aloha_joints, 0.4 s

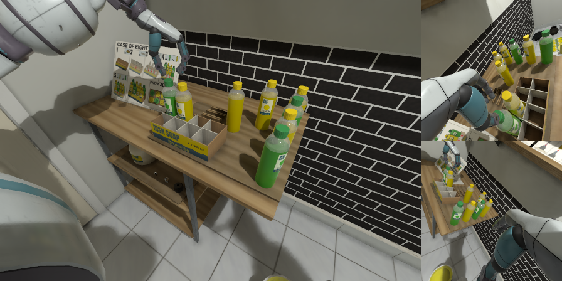R joints 127 58 -51 126 95 -90 30, 576 -158 343, 0 0 -100, 77 64 0, 119, tips 21 -14 152, 30 130 154, 6 130 155. L joints 7 89 53 104 105 -78 -17, 615 549 255, 0 1 -100, -85 53 1, 37, tips 21 -29 153, 30 -88 155, 5 -85 154. Torso joints 275. Base. Camera 243 55 452, 58 49 -65, 65 -76 0
[0.116, 1.545, 0.922, 1.819, 1.834, -1.356, -0.296, 0.31, 0.021, -0.029, 0.153, 0.030, -0.088, 0.155, 0.005, -0.085, 0.154, 2.210, 1.006, -0.884, 2.203, 1.665, -1.562, 0.528, 1.00, 0.021, -0.014, 0.152, 0.030, 0.130, 0.154, 0.006, 0.130, 0.155, 0.275, 0.000, 0.000, 0.000]

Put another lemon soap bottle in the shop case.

[0.032, 1.733, 0.911, 1.836, 1.876, -1.192, -0.162, 0.40, 0.021, -0.025, 0.152, 0.030, -0.092, 0.154, 0.005, -0.092, 0.154, 2.213, 1.005, -0.883, 2.201, 1.667, -1.564, 0.528, 1.00, 0.021, -0.014, 0.152, 0.030, 0.130, 0.154, 0.006, 0.130, 0.155, 0.273, 0.000, 0.000, 0.000]
